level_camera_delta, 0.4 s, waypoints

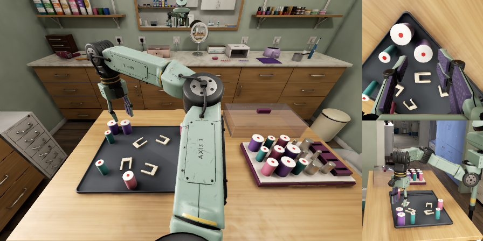R -253 362 492, 1 100 0, 70 0 72, 52. Base. Camera 473, 0 63 78, 100 0 0

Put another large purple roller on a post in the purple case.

R502544503501500501500 B500500500
